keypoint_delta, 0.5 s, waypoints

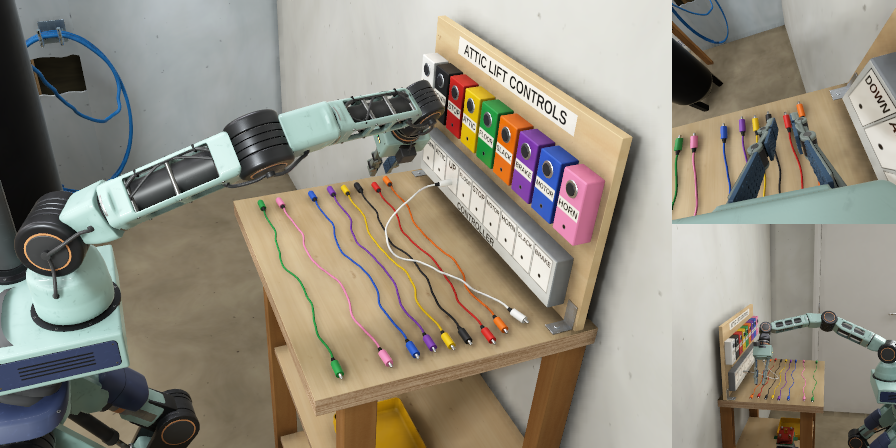R 98 746 1354, -20 78 59, 94 0 33, 25. Base. Camera 823, 0 55 83, 100 0 0

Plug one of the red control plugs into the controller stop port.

R498551512500502498499502499 B500500500
